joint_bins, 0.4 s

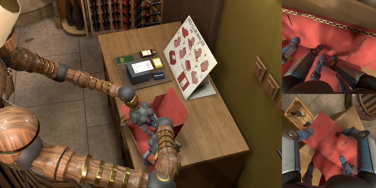R joints 39 82 -118 101 75 -63 -22, 627 -160 838, 1 3 -100, 1 100 3, 135, tips 0 -80 180, 76 -2 181, 0 74 181, -75 -2 181. L joints 48 36 -92 107 28 -79 21, 653 29 829, 36 -22 -90, -75 50 -43, 0, tips 0 -28 160, 32 -5 189, -1 -36 190, -32 -3 189. Torso joints 412. Base. Camera 224 -901 2329, 24 59 -77, 93 -38 0

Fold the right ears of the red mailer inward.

128 127 129 127 130 128 127 173 128 129 128 125 128 128 128 125 128 130 129 128 128 128 128 128 128 128 128 0 128 128 128 128 128 128 128 128 128 128 128 128 128 128 128 128
